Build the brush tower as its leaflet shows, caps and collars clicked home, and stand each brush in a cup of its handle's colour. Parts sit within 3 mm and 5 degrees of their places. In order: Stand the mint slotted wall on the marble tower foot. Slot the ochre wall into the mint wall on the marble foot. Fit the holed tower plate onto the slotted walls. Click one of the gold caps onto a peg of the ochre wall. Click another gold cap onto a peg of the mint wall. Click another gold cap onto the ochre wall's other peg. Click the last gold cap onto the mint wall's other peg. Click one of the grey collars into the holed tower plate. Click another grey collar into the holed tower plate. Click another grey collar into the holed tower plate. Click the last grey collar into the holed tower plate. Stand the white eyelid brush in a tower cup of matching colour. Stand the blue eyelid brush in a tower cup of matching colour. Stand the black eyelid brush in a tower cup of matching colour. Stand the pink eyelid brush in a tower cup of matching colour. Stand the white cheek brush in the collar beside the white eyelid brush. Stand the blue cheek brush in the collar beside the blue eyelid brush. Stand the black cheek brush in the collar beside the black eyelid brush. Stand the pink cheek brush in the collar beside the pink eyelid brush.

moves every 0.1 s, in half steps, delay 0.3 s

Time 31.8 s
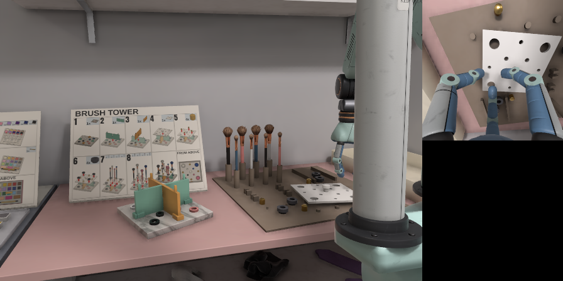C511 R602571481499600495407501538035t500474646i522513646m478512646e599439433

R454502500
R474508499500496500500
R490508499
hold
hold
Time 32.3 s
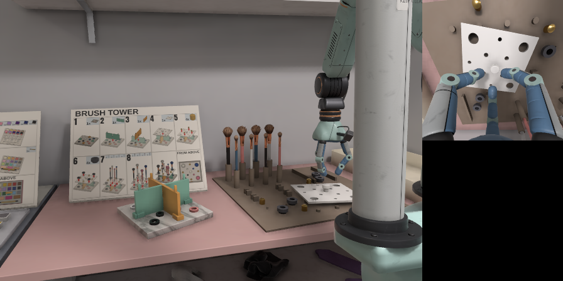C511 R589570481501600495404503529035t500474646i522513646m478512646e591438433

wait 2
R500516500
R500532498
R500542498
R500546498t500505500i496498500m503498500
R500538498
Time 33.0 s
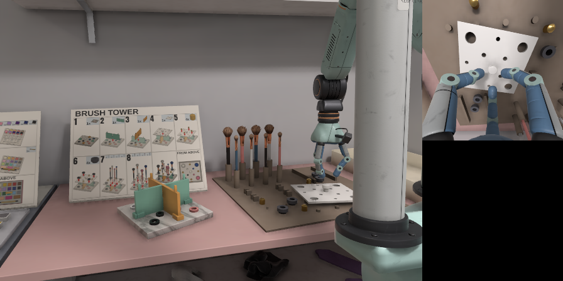C511 R588572481501600495404502528035t500474646i522513646m478512646e590440434

R500526498m503498500
Rt500505500i496498500m504498500
Rt500505500i497498500
R500500500i497498500m504498500
Rt500505500i496497500m504498500
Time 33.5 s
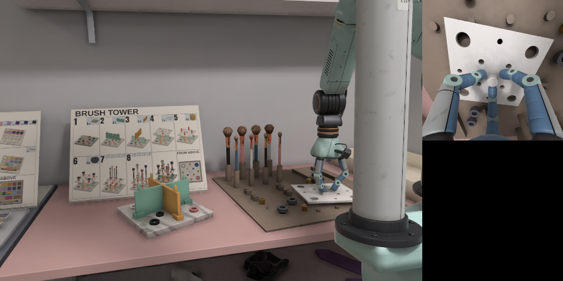C511 R588582481501600494404502528027t500479646i519511646m481511646e590446439

Rt500499500
Rt500501500i500499500m500500501
R498498500t500510495i488493493m512493493
R498482500t500521489i477487484m523487484
R492464499500498500500t500526484i470483476m531482476
R467452493500494500500i471483478m529483478
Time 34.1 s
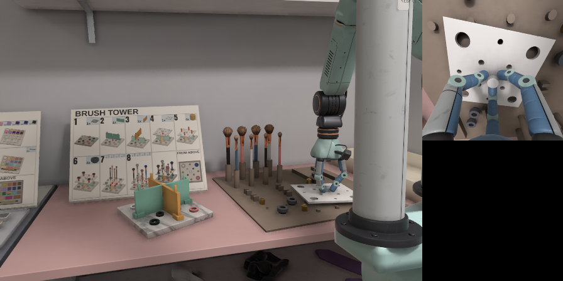C511 R588583481501600495404502528019t500483647i515509647m485509647e590447439

R439450486500490500500
R415454482502486502500t500523486
R404462477502484502500i472484479
R398468474502482502500
R398472474500482502500
